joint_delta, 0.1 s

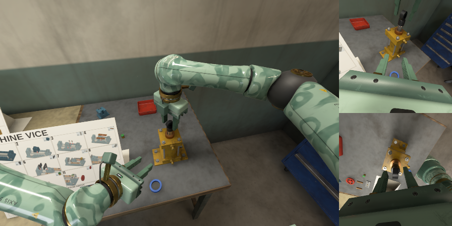R joints 88 26 -85 93 120 -111 -22, 480 -99 224, 0 1 -100, -83 -56 -1, 42. L joints 88 32 -129 136 4 -72 -57, 366 15 174, 62 -62 -49, -70 -71 0, 36. Torso joints 399. Base. Head -13 44. Camera 127 -18 620, 71 -16 -69, -22 -98 0

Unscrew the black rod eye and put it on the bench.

R521501472500502528653466
